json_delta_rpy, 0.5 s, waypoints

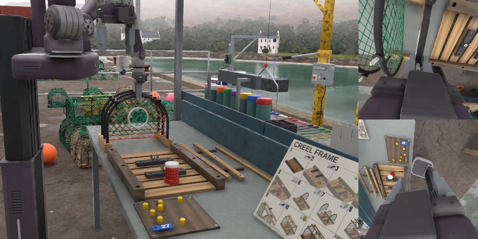R 232 -407 561, 0 1 -100, -87 -50 0, 74. L 322 500 296, 0 0 -100, 20 -98 0, 20. Base. Camera 259 -1454 591, 14 97 -21, 99 -14 2

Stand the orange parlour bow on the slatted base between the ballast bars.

{"right": {"position": {"x": 0.4, "y": 0.5, "z": 0.1}}, "left": {"position": {"x": 0.0, "y": 0.1, "z": 28.6}, "rotation": {"roll": 0.0, "pitch": -0.1, "yaw": 0.0}, "grip": 0.00}, "base": {"forward": -0.1, "left": 0.1, "turn_left": 0.0}}
